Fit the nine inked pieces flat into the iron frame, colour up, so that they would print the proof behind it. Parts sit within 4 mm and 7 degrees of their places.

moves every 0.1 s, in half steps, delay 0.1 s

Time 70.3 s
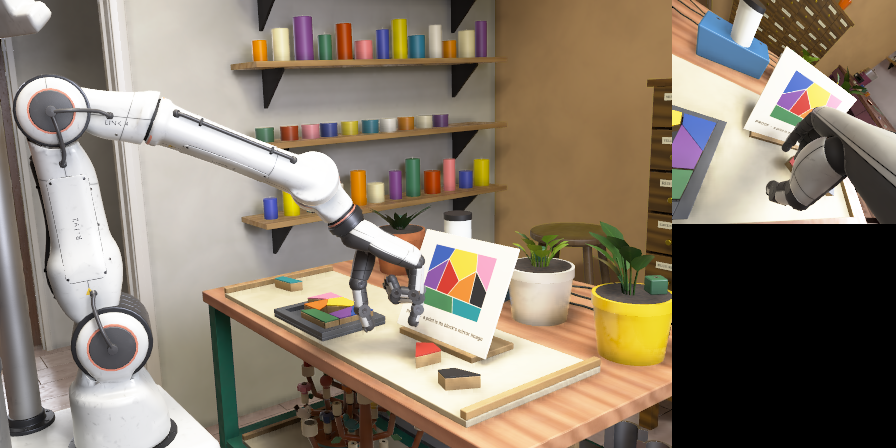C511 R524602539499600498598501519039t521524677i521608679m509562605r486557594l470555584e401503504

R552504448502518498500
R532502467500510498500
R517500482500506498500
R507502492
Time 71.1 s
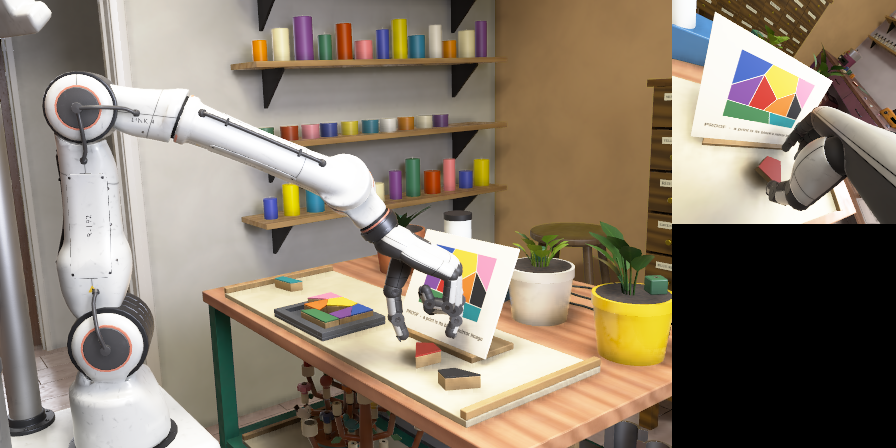C511 R535602529499600500600501507039t521525677i521608679m509562605r486557594l470555584e407503505

R500506502t500506500i500493500
R501514504
R500522502502500500500t500506500i500492500
R498526500t500505500i500492500
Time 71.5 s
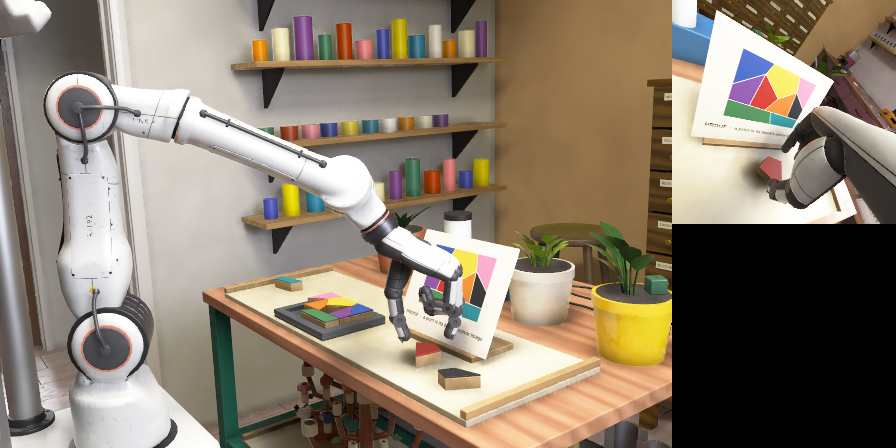C511 R535604530499600500600501507032t521529677i521603679m509562605r486557594l470555584e408503505

R498526500t500505500i500492500
R500524500500500498500t500505500i500492499
R500518500t500505500i500492499
R500512500t500505500i500493500
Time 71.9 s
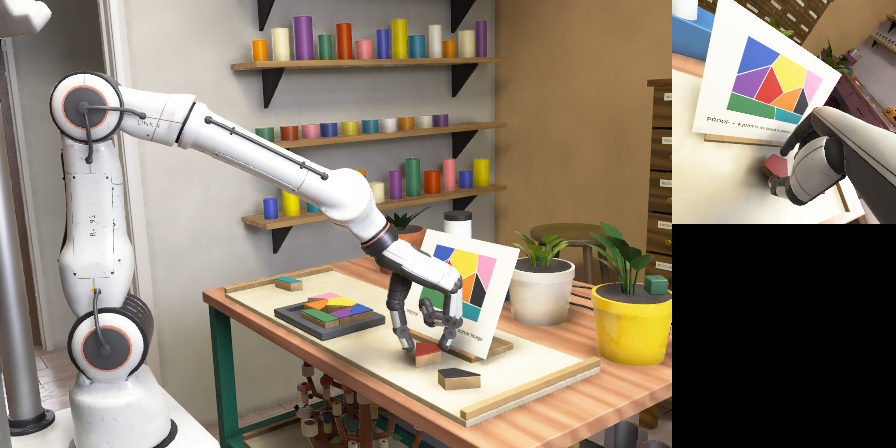C511 R535609530500600500600500507022t521535677i521594678m509562605r486557594l470555584e410503506

R498508498t500501499i500498499
R498506498t501505498i501495498m500500498r500500498l500500499
Rt501509498i501491497m500499495r500500496l501500496
R500502500t501510498i501490497m500499495r500500496
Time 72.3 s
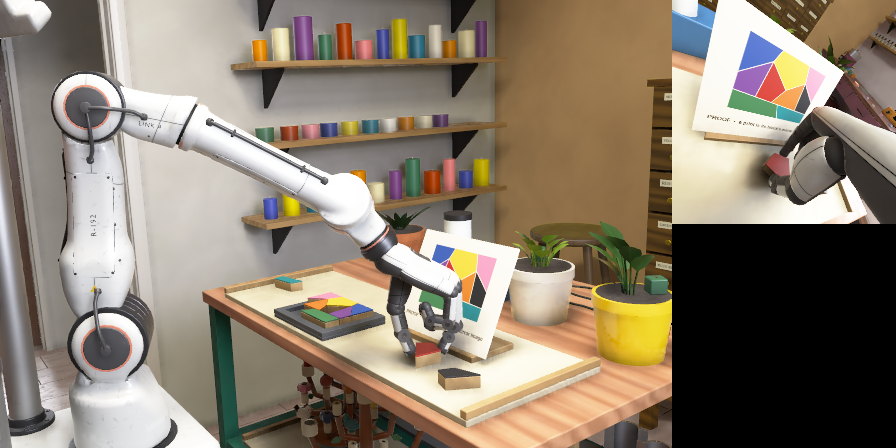C511 R535610530500600500600500507020t521536676i522593678m509562604r486557593l470555584e410503506

R498488500i501490498m500500495r500500496l501501496
R498470498500498500500m500500495r500500496l501501496
R498448500500492500500r500500496
R495440503500486500500m500500496r500501496l500501497
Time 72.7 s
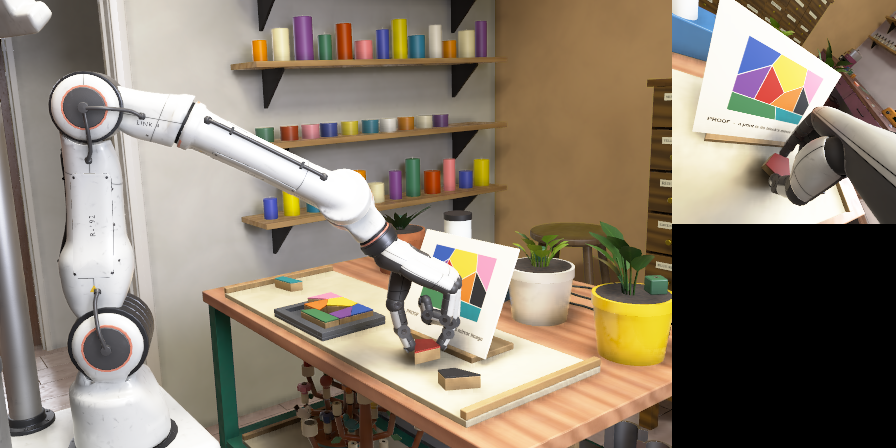C511 R535605530500600500600500509019t521536676i521592678m509562598r486557587l470556578e407503505

R489454506500474500500m500500496r500501496l500501497
R483476508500464502500
R482502510500458502500m500500496r499501496l500501497
R480524510500454502500
